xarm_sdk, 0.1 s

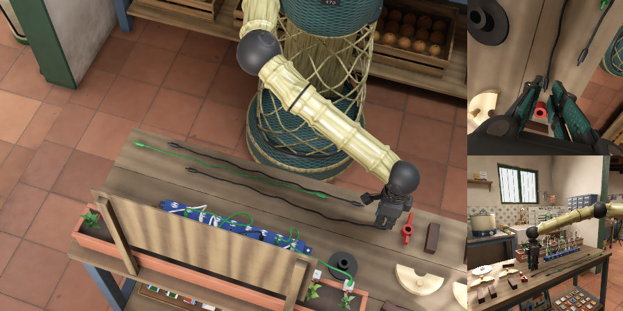R 823 240 870, 1 4 -100, -99 10 -1, 20. Base. Camera 1556 -59 2308, -51 -10 -85, -18 98 0
arm.set_servo_cartesian([822.8, 239.8, 870.1, -179.6, 2.4, -95.9])
arm.set_gripper_position(153)
base.move(0.0, 0.0, 0.0)

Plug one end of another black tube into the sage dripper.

arm.set_servo_cartesian([820.7, 230.1, 845.8, -179.6, 2.4, -91.4])
arm.set_gripper_position(152)
